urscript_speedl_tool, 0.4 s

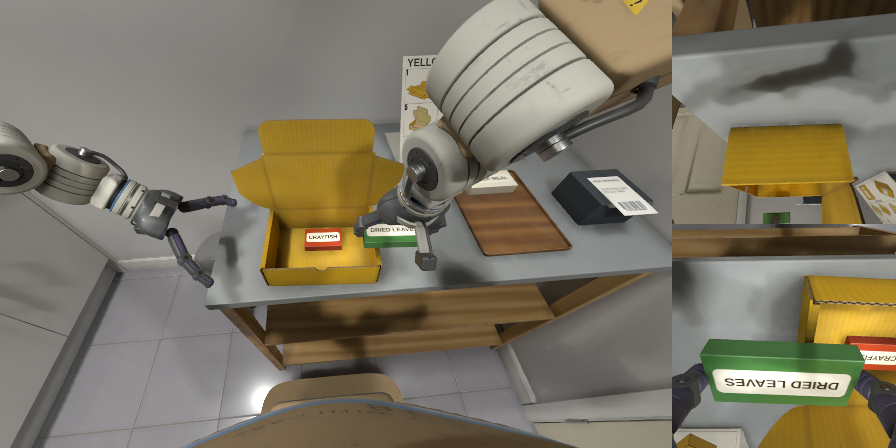R 102 363 270, -1 94 34, -100 0 -3, 104, tips 0 -62 147, 0 58 147. L -217 419 291, 71 71 1, -2 1 100, 126, tips 0 93 133, 0 -93 134. Base. Head -5 52. Camera 1304, 0 79 62, 100 0 0

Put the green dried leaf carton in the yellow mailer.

speedl(in_tool([0.024, 0.264, 0.071, 0.01, 0.00, 0.00]), a=5) # right
rq_move(74) # right
set_thumb([0.000, 0.000, 0.000]) # right
set_index([0.000, 0.000, 0.000]) # right
speedl(in_tool([0.000, -0.001, -0.001, 0.00, 0.00, 0.00]), a=5) # left
rq_move(0) # left
set_thumb([0.000, 0.000, 0.000]) # left
set_index([0.000, 0.000, 0.000]) # left
set_base([0.000, 0.000, 0.000])
set_head([0.00, 0.00])
